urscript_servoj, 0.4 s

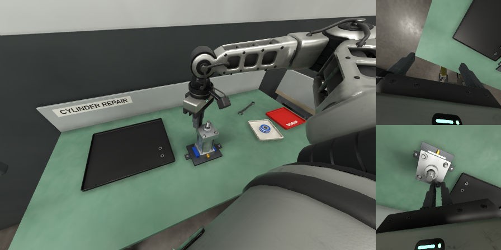R joints 111 64 -112 123 -84 83 35, 363 -252 160, 0 0 -100, -37 93 0, 14. L joints -31 133 36 112 123 -74 42, 395 257 253, 0 0 -100, 0 -100 0, 110. Torso joints 451. Base. Head -33 45. Camera 108 -44 477, 59 -39 -71, -54 -84 0
servoj([1.9424, 1.1176, -1.9491, 2.1489, -1.4599, 1.4467, 0.6179]) # right
rq_move(224) # right
servoj([-0.5468, 2.3255, 0.6271, 1.9466, 2.1457, -1.3000, 0.7286]) # left
rq_move(0) # left
set_torso([0.451])
set_base([0.000, 0.000, 0.0000])
set_head([-0.5753, 0.7839])

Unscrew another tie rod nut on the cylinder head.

servoj([1.9379, 1.1179, -1.9446, 2.1598, -1.4597, 1.4470, -0.2838]) # right
rq_move(254) # right
servoj([-0.5484, 2.3264, 0.6266, 1.9470, 2.1448, -1.2984, 0.7294]) # left
set_head([-0.5735, 0.7837])
